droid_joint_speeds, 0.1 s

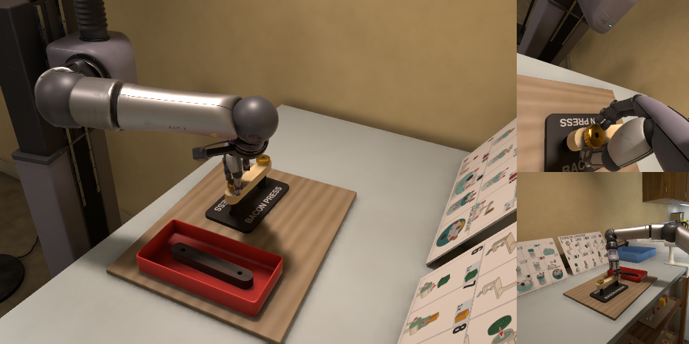R joints 125 52 51 70 -31 -98 -105, 474 -256 94, 0 0 -100, -47 88 0, 34, tips 12 16 105, 20 63 105, 5 63 105, -8 34 55. Torso joints 667. Base. Camera 682 -906 559, -21 81 -54, 96 26 3

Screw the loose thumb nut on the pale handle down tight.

[0.00, 0.00, 0.00, 0.00, 0.00, 0.00, 0.00, 0.57, 0.000, 0.000, 0.000, 0.000, 0.000, 0.000, 0.000, 0.000, 0.000, 0.000, 0.000, 0.000, 0.000, 0.000, 0.000, 0.00]
